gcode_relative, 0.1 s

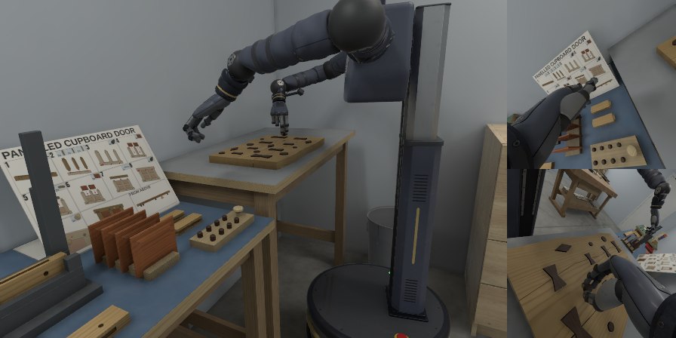R 392 -196 905, -2 6 -100, -26 96 7, 10, tips 15 33 124, 24 58 125, 6 58 125, -10 42 56, -22 41 51. L 467 385 973, 0 0 -100, -100 0 0, 0, tips 64 -96 80, 23 -81 105, 5 -84 111, -13 -78 106, -32 -69 91. Base. Camera 92 1173 1133, 30 -91 -27, -95 -30 -5

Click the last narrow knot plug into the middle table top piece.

T1 G91 G1 X0.0 Y3.7 Z-1.6 A0.0 B0.0 C0.0 S0.0
